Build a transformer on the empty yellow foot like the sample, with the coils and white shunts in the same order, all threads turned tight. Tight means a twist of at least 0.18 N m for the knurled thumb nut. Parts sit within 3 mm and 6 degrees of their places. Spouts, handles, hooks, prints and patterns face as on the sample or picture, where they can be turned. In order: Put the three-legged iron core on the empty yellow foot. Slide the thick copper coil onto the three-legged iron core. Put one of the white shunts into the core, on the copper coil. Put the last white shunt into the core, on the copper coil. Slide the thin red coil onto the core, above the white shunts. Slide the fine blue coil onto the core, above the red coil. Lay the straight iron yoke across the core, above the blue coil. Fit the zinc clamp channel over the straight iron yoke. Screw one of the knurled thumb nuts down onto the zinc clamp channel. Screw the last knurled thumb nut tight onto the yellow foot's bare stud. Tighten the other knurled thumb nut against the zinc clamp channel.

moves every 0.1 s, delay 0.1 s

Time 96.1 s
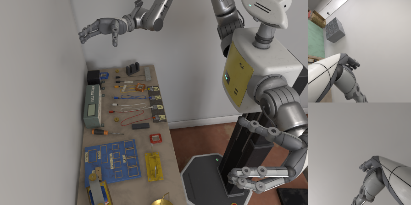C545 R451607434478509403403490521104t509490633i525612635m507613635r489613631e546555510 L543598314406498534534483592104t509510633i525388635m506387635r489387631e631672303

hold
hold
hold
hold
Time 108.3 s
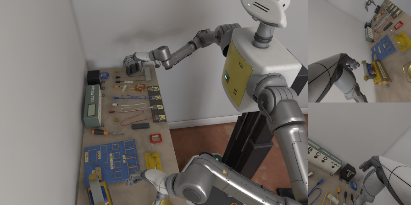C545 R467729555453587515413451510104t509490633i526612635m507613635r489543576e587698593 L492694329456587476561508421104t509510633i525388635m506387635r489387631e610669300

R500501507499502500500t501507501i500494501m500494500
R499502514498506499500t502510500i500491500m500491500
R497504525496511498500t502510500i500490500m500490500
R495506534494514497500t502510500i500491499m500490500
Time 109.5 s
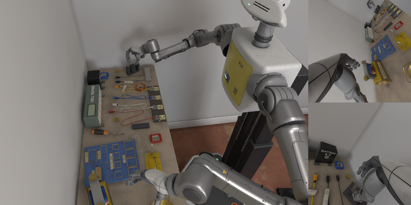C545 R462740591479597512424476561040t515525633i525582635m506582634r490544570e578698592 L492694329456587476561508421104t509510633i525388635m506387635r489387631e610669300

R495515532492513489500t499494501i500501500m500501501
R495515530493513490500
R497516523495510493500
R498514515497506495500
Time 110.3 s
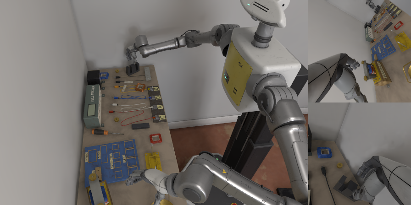C545 R460751606498600501438498578045t514520634i525581635m506582635r490543572e567698589 L492694329456587476561508421104t509510633i525388635m506387635r489387631e611669300

hold
R501501500
R501506500
R502513501
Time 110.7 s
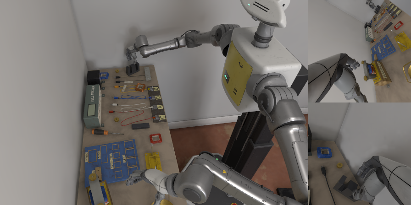C545 R460752606498600502438498578045t514520634i525581635m506582635r490543572e567698589 L492694329456587476561508421104t509510633i525388635m506387635r489387631e610669300

R502519501
R502523500
R501521499
R501516500
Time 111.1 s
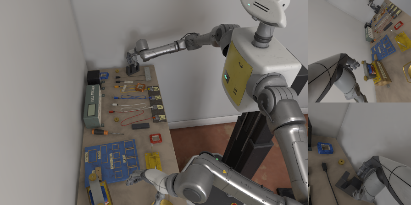C545 R460761606498600501438498578045t514520634i525581635m506582635r490543572e567702586 L492694329456587476561508421104t509510633i525388635m506387635r489387631e610669300

R501508500
R501502500
hold
Rt500502500i500499500m500498500
Rt501505500i500496500m500495500
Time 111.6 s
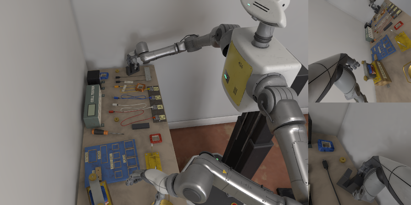C545 R460764606498600502438498578045t514520634i525581635m506582635r490543572e566703585 L492694329456587476561508421104t509510633i525388635m506387635r489387631e610669300

hold
Rt501504500i500496500m500495500
Rt501503500i500496500m500495500
Rt500503500i500496500m500495500
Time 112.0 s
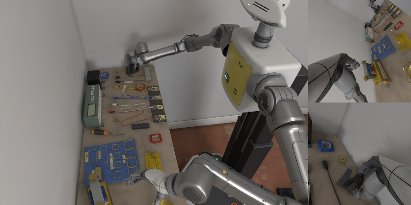C545 R460764606498600502438498578034t514526634i525577635m506576635r490543572e566703585 L492694329456587476561508421104t509510633i525388635m506387635r489387631e610669300

Rt500503500i500496500m500495500
Rt500499500i500496500m500495500
Ri500496500m501500500
Ri500496500
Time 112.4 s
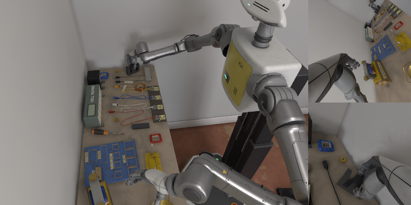C545 R460764606498600502438498578030t514526634i525571635m507572636r490543572e566703585 L492694329456587476561508421104t509510633i525388635m506387635r489387631e610669300

Rt500501500i501500500m500498499
Rt501517496i499493498m499490497r500500498
Rt503533489i498486495m499483493r500500497
Rt505541482i497480492m499479490r500500497
Rt504540483r500500497
Rt504540483i498480493m499478490r500500497
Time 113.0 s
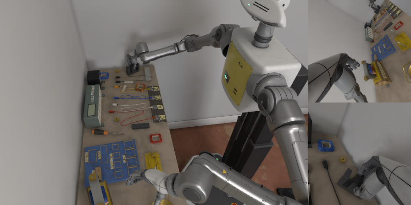C545 R460764606498600502438498578024t515529633i525570635m507570635r490543568e566703585 L492694329456587476561508421104t509510633i525388635m506387635r489387631e610669300

Rt504540483r500500497
Rt504540483r500500497
Rt504540483r500501497
R501498499t504540483r500501497
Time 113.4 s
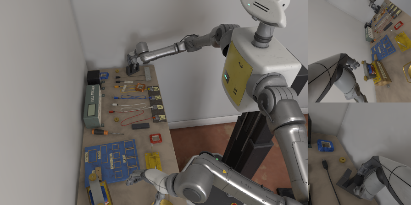C545 R460764607498600502438498579024t515529634i527569635m509570635r490544564e566703585 L492694329456587476561508421104t509510633i525388635m506387635r489387631e610669300

R501491499t504540483r500501497
R501480499t504540483e499490507
R501461500t505540482r499501498e499482513
R502446500t505541482r499502499e499477515
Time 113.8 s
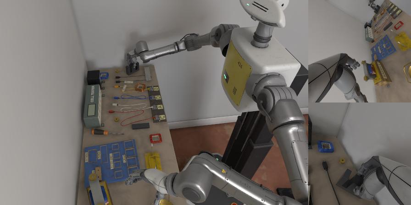C545 R460758607498600502438498578024t515529634i527569635m509570635r489545561e567700588 L491694330456587476561508421104t509510633i525388635m506387635r489387631e611669300

R502435499t505541482e498474515
R502433496500499500500t505541482m496478489e496473514
R503439486500498500500t505541482e497477512
R506449474500496500500t505541482i496481493e498482509
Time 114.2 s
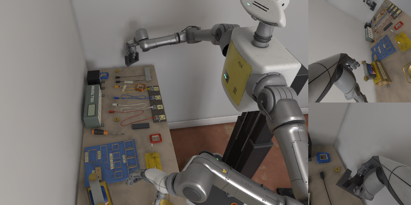C545 R461734604498600502437497578024t515529634i526569635m507570635r489547560e567690594 L492694329456586476561508421104t509510633i525388635m506387635r489387631e611669300

R509465459500494499500t505541482e499492504
R511478449500493500500t505541482e498499500
R512488444499492500500t505541482e497505496
R512489443499492500500t505541482m500479490e495507494
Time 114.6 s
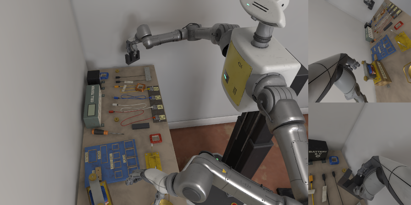C545 R464726585498600502430497571024t515529634i525569635m506569635r489547560e568689595 L491694329456587476561508421104t509510633i525388635m506387635r489387631e611669300

R512490443500492500500t505541482e491508493
R512491443500491499500t505541482e489509492
R512491443499491499500t505541482e486510490
R512490443499492500500t505541482e484510488
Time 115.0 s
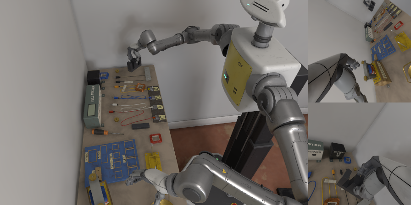C545 R469724562498600502422498562024t515529634i525569635m507570635r489547560e565693591 L491694329456587476561508421104t509510633i525388635m506387635r489387631e611669300

R512491443499492500500t505541482e481511486
R512491443499492500500t505541482e479512483
R512491443499491500500t505541482e477513480
R512491444500491500500t505541482m498478489e475513478
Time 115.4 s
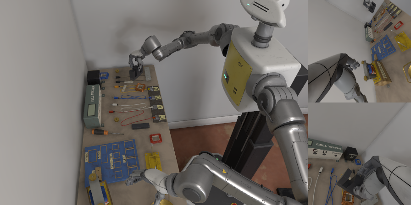C545 R473722538498600501415497552024t515529634i526569635m507570635r489547560e557698585 L491694329456587476561508421104t509510633i525388635m506387635r489387631e611669300

R512492444500492499500t504541482e472513476
R512493444499492499500t504541482e472513472
R512494443499492500500t504541482e472513470
R512494444499492500500t504541482e472513467
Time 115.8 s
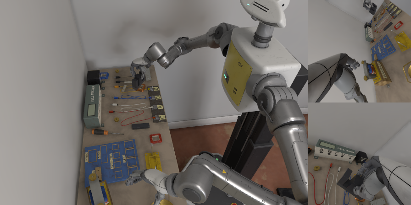C545 R478721515498600501409497542024t515529634i525570635m505569635r489547560e547704573 L491694329456587476561508421104t509510633i525388635m506387635r489387631e611669300

R512495444499491500500t504541482e473512465
R512496444499491500500t504541482e473507465
R512498445500492499500t504541482e466493473
R512498445500492499500t504541482e460481476
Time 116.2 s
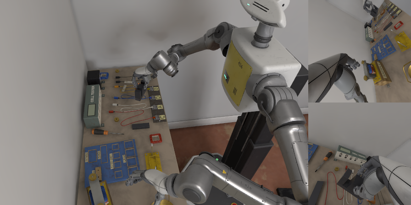C545 R482721491498600501405497531024t515529634i525569635m505569635r489547560e535706560 L492694329456587476561508421104t509510633i525388635m506387635r489387631e611669300

R512498446499492500500t504541482e462479475
R512499446499492500500t503541482e465482470
R512500446499492499500t503541482e469487464
R512500446499492499500t503541482e474491460
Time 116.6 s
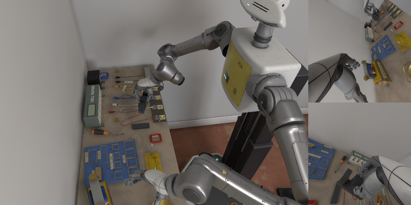C545 R487722468497600501402497519024t515529634i525569635m505569635r489547560e520699547 L491694329456587476561508421104t509510633i525388635m506387635r489387631e611669300

R512500446499492500500t503541482e480496457
R513500446499491500500t503541482e484499454
R513500446499491500500t503540482e488501453
R512499446499492500500t503541482e491500452
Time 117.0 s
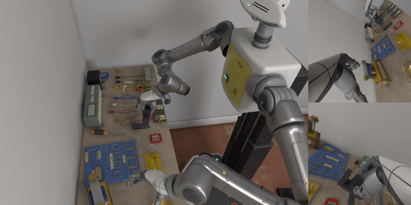C545 R491724444497600501400497507024t515529634i525569635m505569635r489547560e513699527 L492694329456587476561508421104t509510633i525388635m506387635r489387631e611669300

R512499446499492500500t503541482e493499452
R512500446499492500500t502541482e495497453
R512500447499492500500t502540482e497496454
R512500447499492500500t502541482e497493456
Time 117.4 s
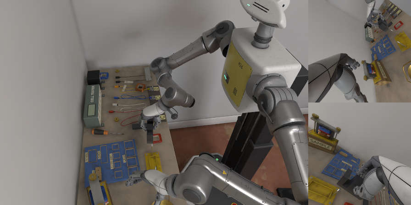C545 R496726421498600500400498496024t515529634i525569635m505569635r489547560e511698507 L491694329456587476561508421104t509510633i525388635m506387635r489387631e611669300

R511502454499492500500t502541482e493484463
R509504462499494500500t502540482e489475471
R506510478499496500500t502541482e490477483
R503516491t502540482e497492494
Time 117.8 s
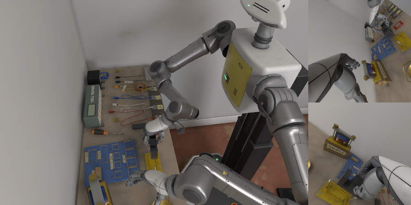C545 R499730404497600500401497487024t515529634i525570635m505569635r489547560e508691495 L492694328456587476561509421104t509510633i525388635m506387635r489387631e611669300

R501522499t502540482e503505500
R501527502t501540482e505510502
R501536502t501540482e508514503
R501543502t501540482e511518502
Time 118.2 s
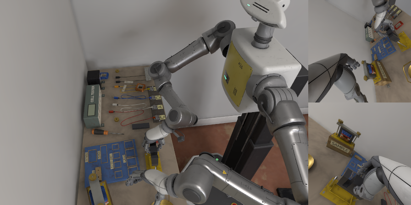C545 R499743403498600500401498487024t515529634i525570635m505569635r489547560e510695495 L492694329456587476561508421104t509510633i525388635m506387635r489387631e611669300

R501539501t501540482e510516501
R501529502t501540482e507511500
R501515502t501540482e504506500
R502505502t501540482e502502499
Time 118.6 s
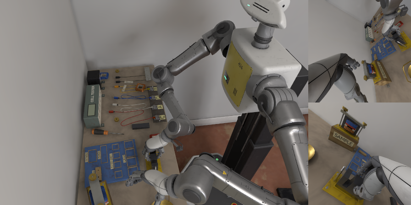C545 R499758403498600500401498487024t515529634i525570635m505569635r489547560e514701496 L491694329456587476561509421104t509510633i525388635m506387635r489387631e611669300

Rt500540482e500500499
R501497502t500540482
R501497501t500540482
R501497501t500540482
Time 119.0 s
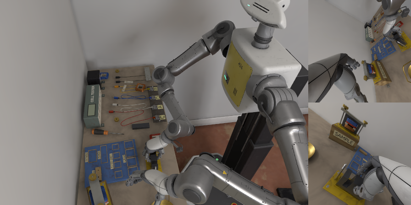C545 R499759404498600499401498487024t515529634i525570635m505569635r489547560e514701496 L492694329456587476561509421104t509510633i525388635m506387635r489387631e611669300

Rt500540482
R501496502t500540482
Rt500540482
Rt500540482
Rt499540482
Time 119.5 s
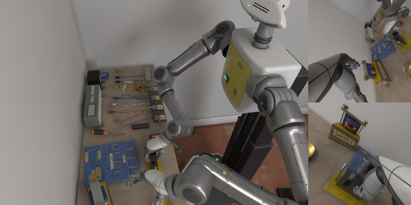C545 R499759404498600499401498487024t515529634i525570635m505569635r489547560e514701496 L492694329456587476561509421104t509510633i525388635m506387635r489387631e611669300

Rt499540482
Rt499540482
Rt499540482
Rt499540482
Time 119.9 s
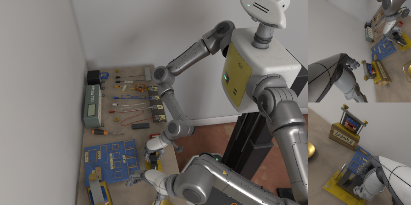C545 R499759404498600499401498487024t515529634i525570635m505569635r489547560e514701496 L492694329456587476561509421104t509510633i525388635m506387635r489387631e611669300

Rt499540482
Rt499540482
R502495502t498540482
Rt498540482
Rt498540482
Rt498540482
Rt498540482
R501496501499499500500t498540482
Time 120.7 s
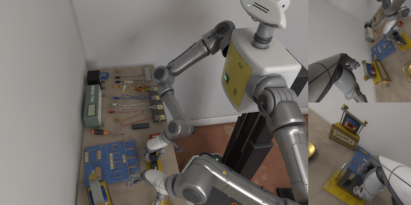C545 R499759404498600499401498487024t515529634i525570635m505569635r489547560e514701496 L492694329456587476561509421104t509510633i525388635m506387635r489387631e611669300

R500497502498498500500t498540482
R500497502t498540482
R500498502499499500500t497540482
R501499501t497540482
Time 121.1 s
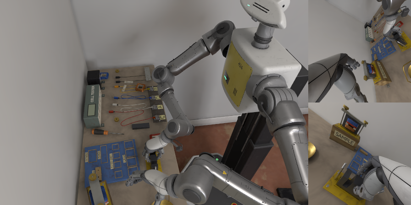C545 R499760404498600498401498485024t515529634i525569635m505569635r489547560e514702498 L492694329456587476561509421104t509510633i525388635m506387635r489387631e611669300

R501500501t497540482
R501501501t497540482
R501501502t497540482i498481493
R501501502t497540482
